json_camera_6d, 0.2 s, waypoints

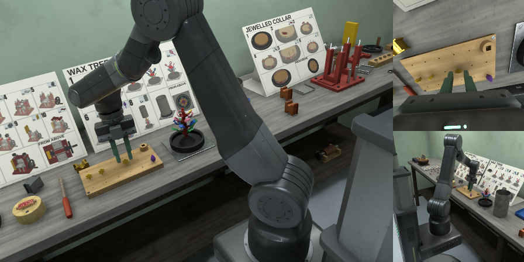R -222 78 901, 16 90 40, 94 -27 23, 25. Base. Camera 584, -10 -83 -54
{"arm": {"position": [-0.222, 0.078, 0.901], "rotation": [-0.313, -0.334, 0.889, 0.936, -0.266, 0.230], "gripper": 0.025}, "base": [0.000, 0.000, 0.000]}

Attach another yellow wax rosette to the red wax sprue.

{"arm": {"position": [-0.220, 0.090, 0.908], "rotation": [-0.314, -0.334, 0.889, 0.936, -0.266, 0.230], "gripper": 0.025}, "base": [0.000, 0.000, 0.000]}
